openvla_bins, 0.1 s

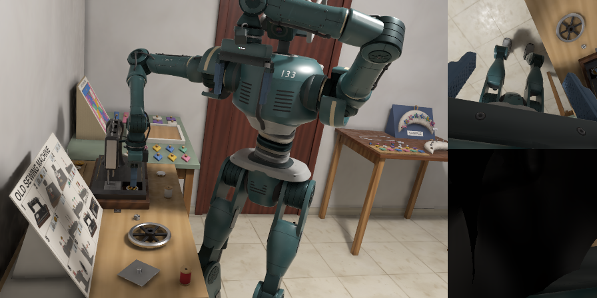R -321 112 1332, -13 94 31, -21 -33 92, 37. L 38 -131 894, -13 94 32, -88 -26 41, 110. Base. Camera 641, 13 -94 -32

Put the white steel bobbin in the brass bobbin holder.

135 130 118 128 128 128 85 128 128 128 128 128 128 255 128 128 128
